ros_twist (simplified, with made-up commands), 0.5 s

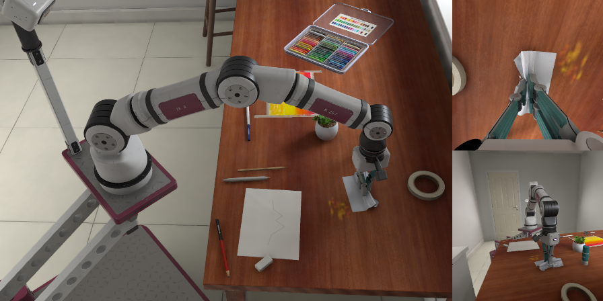R 796 -495 29, 0 0 -100, -88 48 0, 3. Camera -1 -1014 1162, 38 57 -73, 78 -62 -7

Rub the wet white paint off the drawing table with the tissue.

twist: {linear: {x: 0.006, y: 0.011, z: -0.001}, angular: {x: 0.00, y: 0.00, z: 0.00}}
gripper: {position: 0.005}
